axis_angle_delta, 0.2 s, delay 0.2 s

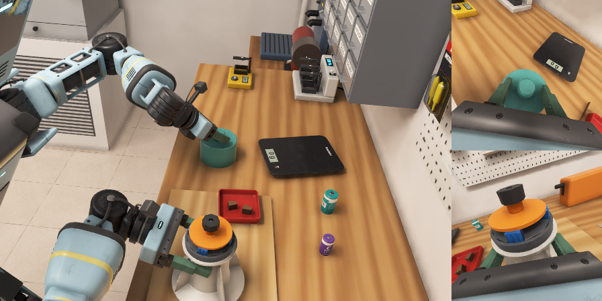R 595 75 101, 96 4 -26, 3 -100 -1, 79. L 511 486 86, 51 57 -65, 74 -67 -1, 60. Base. Camera 703 -403 729, -15 78 -61, 97 23 5

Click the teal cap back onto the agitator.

right position: 0.0 0.0 0.0; rotation: -0.61 -0.51 -0.60 0.3; gripper: 7.0
left position: 0.0 0.0 0.0; gripper: 0.0
base: 0.0 0.0 0.0
